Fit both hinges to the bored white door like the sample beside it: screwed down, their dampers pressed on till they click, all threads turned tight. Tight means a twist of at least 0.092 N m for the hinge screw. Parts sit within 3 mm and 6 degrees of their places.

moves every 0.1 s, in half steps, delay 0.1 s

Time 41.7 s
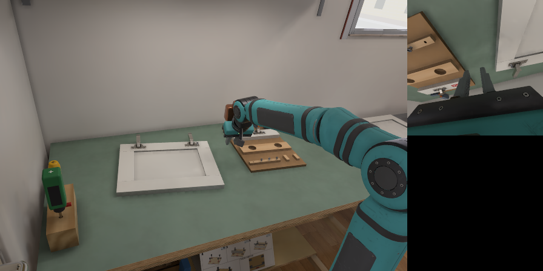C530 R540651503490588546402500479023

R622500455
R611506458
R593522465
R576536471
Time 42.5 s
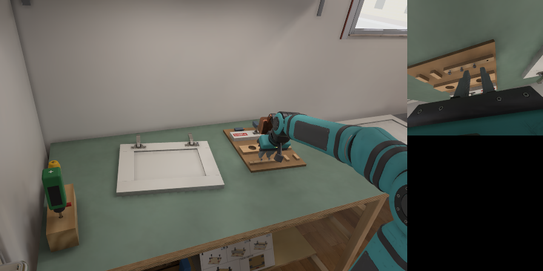C530 R574657491490588546402500479023

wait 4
R498498498
hold
hold
hold
R498516508
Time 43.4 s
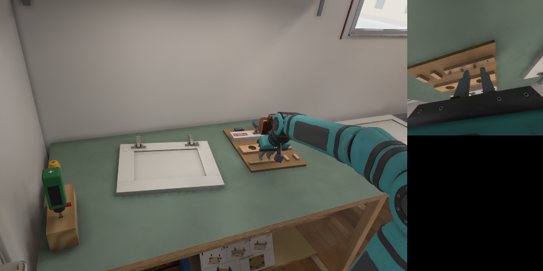C530 R574657491490588546402500479023

R496534518
R496540520
R497530516
R499514506
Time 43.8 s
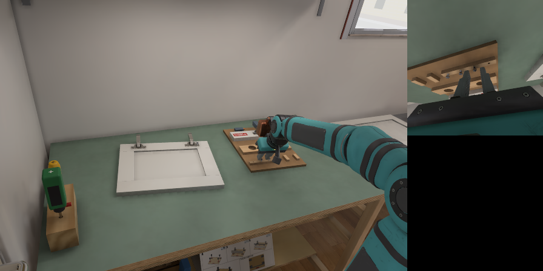C530 R573662494490588546402500479023

hold
hold
R500498498500500500476
hold
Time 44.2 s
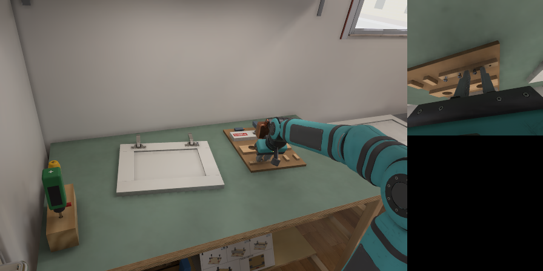C530 R573664495490588546402500479023

hold
hold
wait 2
R500484498
R494466499
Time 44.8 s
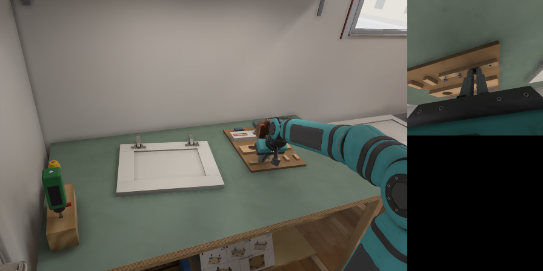C530 R573664495490588546402500479007

R468436506
R437420515
R407430525
R389456530
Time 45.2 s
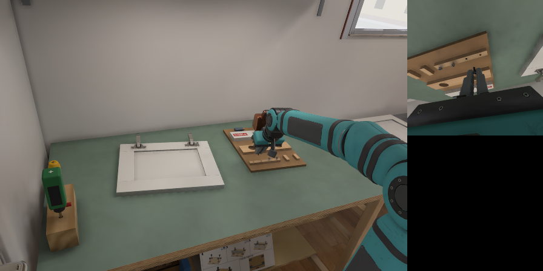C530 R567654496490588546402500479007

R375480533
R366492533
R362498535
R360498536
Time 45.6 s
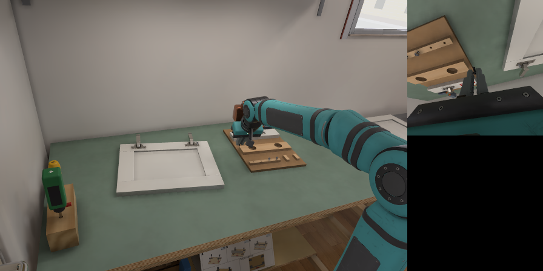C530 R546650502491588546402501480007

R360498536
R360498536
R360498536
R364500535
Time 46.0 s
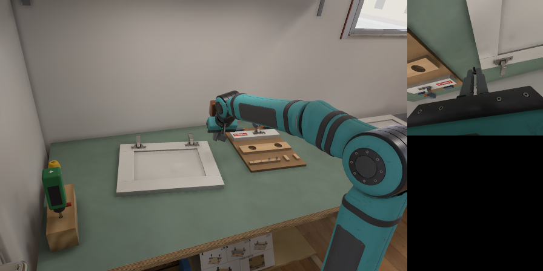C530 R525650508491588546402500480007

R377506532
R397516525
R423526519
R444536515
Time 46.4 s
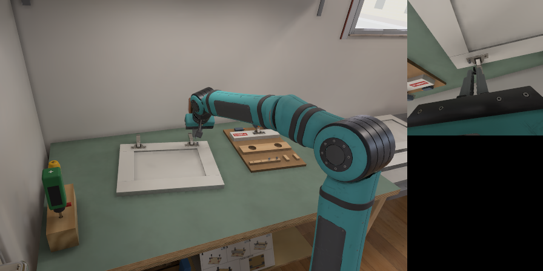C530 R504651514491588546402500480007

R461544510
R472544506
R485532503
hold
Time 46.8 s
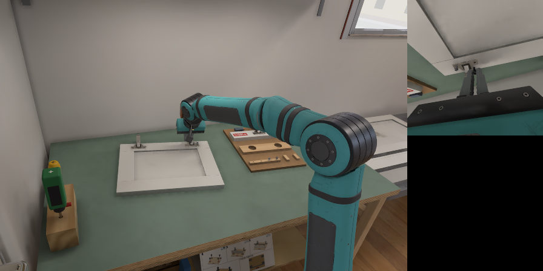C530 R494660516490588546402500479007

R500502500
hold
hold
hold
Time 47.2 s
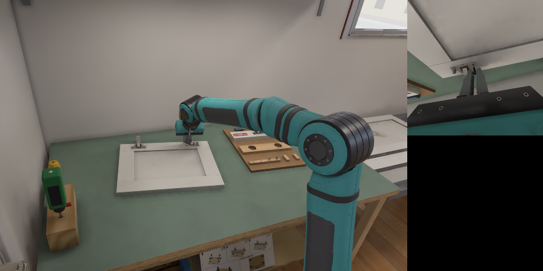C530 R494661516490588546402500479007

hold
R504496499
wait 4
R500500498
R500504498
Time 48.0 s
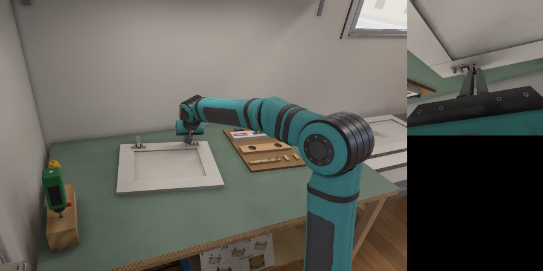C530 R494661516490588546402500479007

R500508498
R500510498
R500510498
R500508498
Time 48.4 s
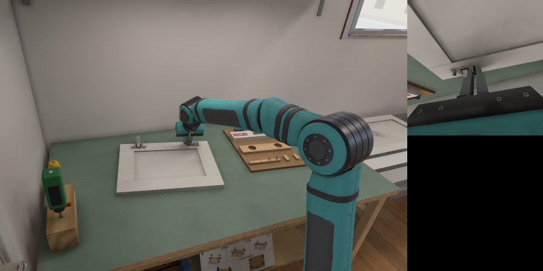C530 R494662516490588546402500479007

R502508500
R502508500
hold
R502502498
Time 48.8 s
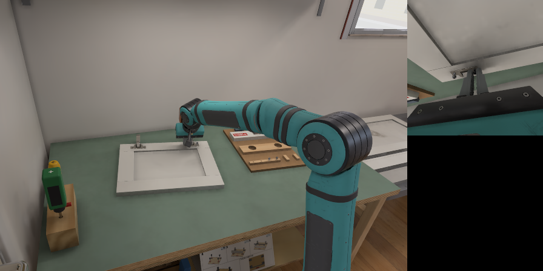C530 R494664516490588546402500479008

R500498498
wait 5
R502498498500500500510
R502498498500500500507
hold
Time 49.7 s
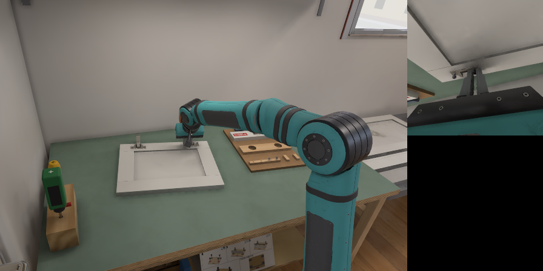C530 R494664516490588546402500479016

hold
hold
hold
R507464485
R518432471
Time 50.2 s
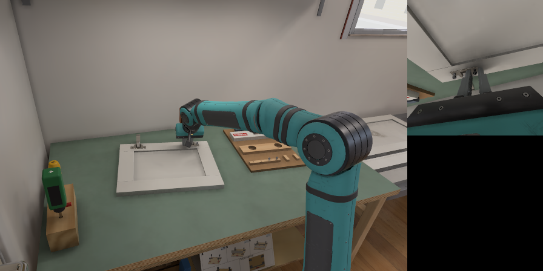C530 R494664516490588546402500479014

R553418464
R587432465
R616462471
R631480470498500500509
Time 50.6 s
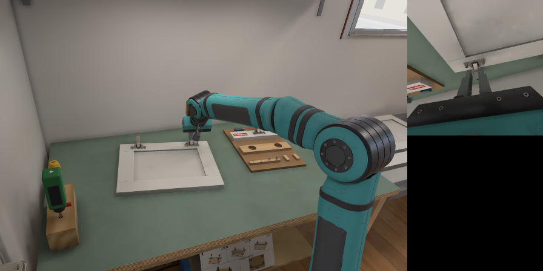C530 R504653511490588546402500479014

R639492470
R642496469
R644498467
R644498467
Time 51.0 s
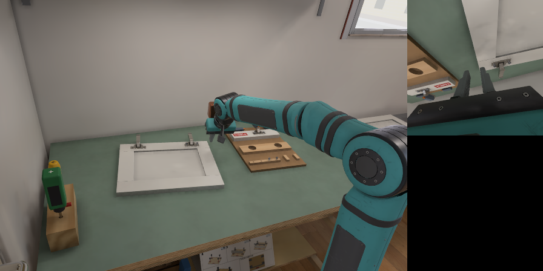C530 R524651507490588546402500479023

R644498467
R644498467
R644498467
R642498467
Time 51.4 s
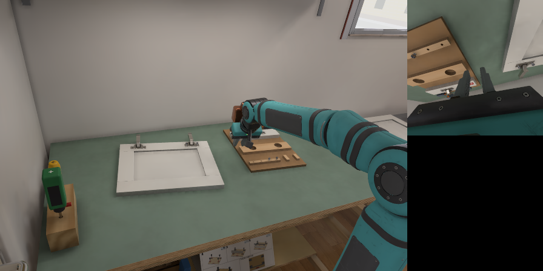C530 R551652501490588546402499479023

R635500470
R625504471
R607520476
R586534480
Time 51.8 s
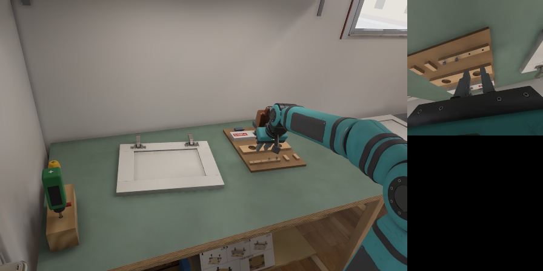C530 R574652496490588546402499479023

R556532487
hold
hold
hold
